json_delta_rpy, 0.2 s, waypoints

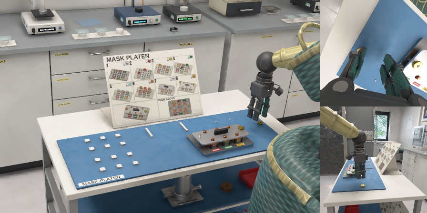R 712 -388 79, 1 1 -100, -22 98 1, 46. Camera -551 823 963, 77 -45 -46, -48 -88 6

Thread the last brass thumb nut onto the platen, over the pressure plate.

{"arm": {"position": {"x": 3.6, "y": -12.2, "z": -4.5}, "rotation": {"roll": -0.3, "pitch": 0.3, "yaw": 15.5}}}
